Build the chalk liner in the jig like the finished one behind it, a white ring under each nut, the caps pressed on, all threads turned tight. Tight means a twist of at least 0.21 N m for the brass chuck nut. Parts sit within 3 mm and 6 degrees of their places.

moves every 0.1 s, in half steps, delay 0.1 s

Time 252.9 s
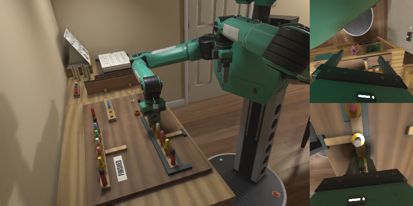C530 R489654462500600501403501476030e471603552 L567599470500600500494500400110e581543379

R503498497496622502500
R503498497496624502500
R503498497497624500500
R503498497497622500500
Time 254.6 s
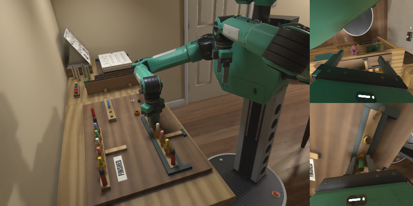C530 R489654462500600500571500571031e474612552 L567599470500600500494500400110e581543379

hold
R503498500
R503494500500500500500
R502470501500488500500
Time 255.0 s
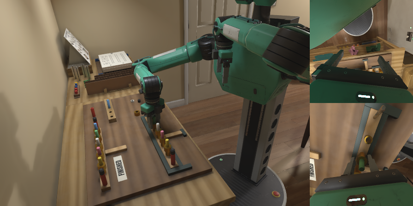C530 R489654461500600500571500570039e474612552 L567599470500600500494500400110e581543379

R498444506500474500500
R478424523500448500500
R456418541502424501494e490432546
R436432559502408501500e495414569
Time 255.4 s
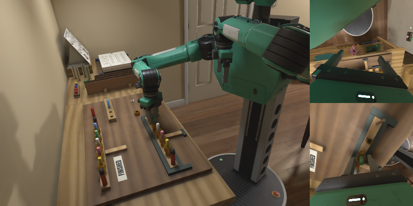C530 R487644463500600500555500584039e472607553 L567599470500600500494500400110e581543379

R424452567502400501490e506438575
R419470571500398500500
R418482572502396501500
R418490572502394501500
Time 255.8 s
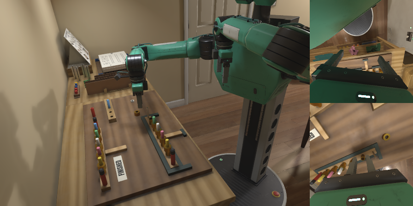C530 R471633478500600499486501599028e474594569 L567599470500600500494500400110e581543379

R418494572502394501500
R416500574502396501500
R416504574502396501500
R418510572500396503500
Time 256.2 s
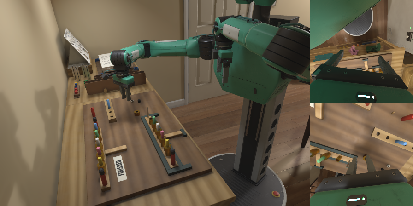C530 R452632494501600500420500560028e478592582 L567599470500600500494500400110e581543379

R418514572500394503500
R419518571502396501500
R423526569502402501500e509492518
R428532563499414502500e507496514
